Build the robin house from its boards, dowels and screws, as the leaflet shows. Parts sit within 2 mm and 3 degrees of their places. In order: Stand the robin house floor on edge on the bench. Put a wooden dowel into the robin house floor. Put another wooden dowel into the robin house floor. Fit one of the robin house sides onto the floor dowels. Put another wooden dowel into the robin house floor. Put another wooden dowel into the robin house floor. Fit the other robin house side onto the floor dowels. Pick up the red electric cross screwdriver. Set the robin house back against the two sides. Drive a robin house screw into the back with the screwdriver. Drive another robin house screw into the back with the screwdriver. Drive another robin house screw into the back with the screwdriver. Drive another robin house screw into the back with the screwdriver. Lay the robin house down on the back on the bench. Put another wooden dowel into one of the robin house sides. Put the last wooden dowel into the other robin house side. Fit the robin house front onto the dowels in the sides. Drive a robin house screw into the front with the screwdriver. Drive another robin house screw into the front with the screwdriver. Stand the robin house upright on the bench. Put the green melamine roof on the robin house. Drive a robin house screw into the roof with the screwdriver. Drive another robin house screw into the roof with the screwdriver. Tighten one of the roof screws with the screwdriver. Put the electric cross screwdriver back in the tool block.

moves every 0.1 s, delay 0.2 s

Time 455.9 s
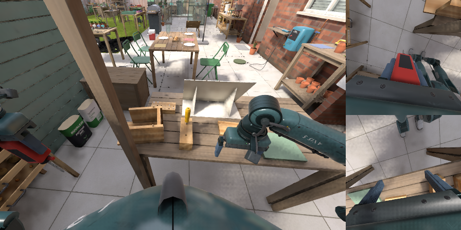C544 R551605305500600500401500512110e616567272 L397580297501600500600499501042e363540231 E500544

R520517527
R525522534
R528525538
R528525538
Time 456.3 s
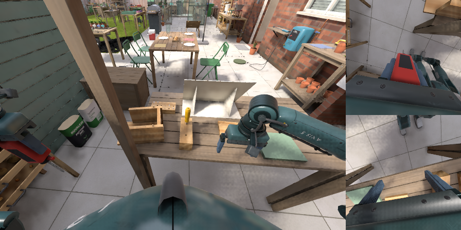C544 R556609312500600499401500512110e618565271 L397580297501600500600499501042e363540231 E500544

R528525538
R528525539
R528525540
R528525540
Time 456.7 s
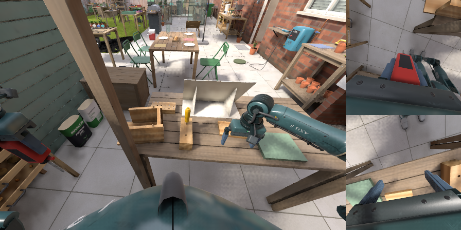C544 R568620328500600499401500512110e617566272 L397580297500600500600500501042e363540231 E500544

R528525539501499500500
R527525538
R526525537501500500500
R524526535
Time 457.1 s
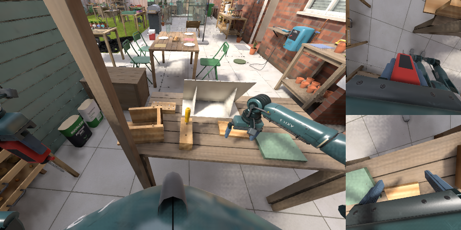C544 R579630345500600499401500511110e612569278 L397580297500600500600500501042e363540231 E500544

R521526532
R515526524
R509524515
R504518506
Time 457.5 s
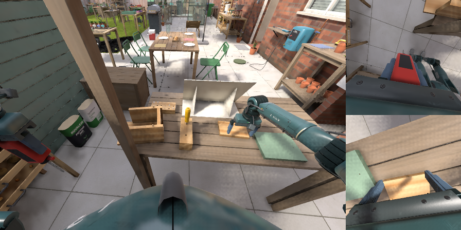C544 R590641360500600499401500511110e601572287 L397580297500600500600500501042e363540231 E500544

R501512502
R500507501
hold
hold
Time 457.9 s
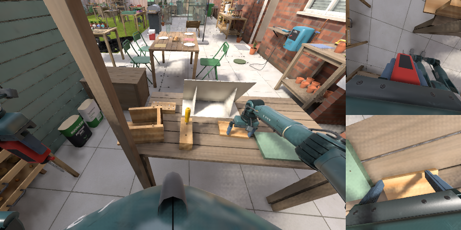C544 R592649364500600500401500511110e594574292 L397580297500600500600500501042e363540231 E500544

hold
hold
R499502502
R496507506
R494510509500501500500
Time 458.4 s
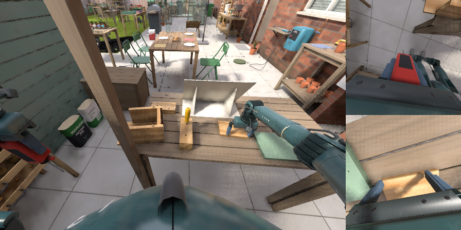C544 R592650364500600500401500511110e594574292 L397580297500600500600500501042e363540231 E500544

R493510510
R495511507500501500500
R497515502
R500518498
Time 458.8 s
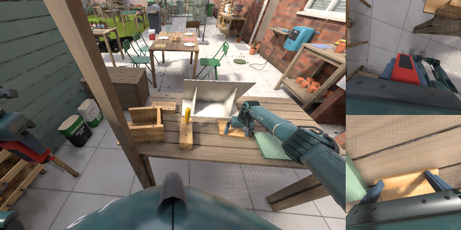C544 R590653368500600500401500512110e587574297 L397580297500600500600500501042e363540231 E500544

R500519497
hold
hold
hold
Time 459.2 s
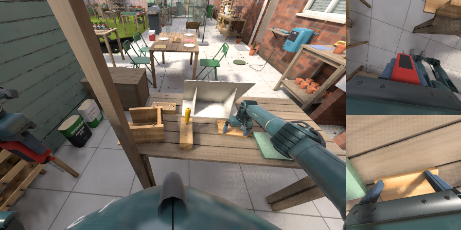C544 R590653371500600501401500513110e582572301 L398580297501600500600499501042e363541232 E500544

hold
R499519495
R498518494500500500500
R496518489500498500500
R493518482500496500500
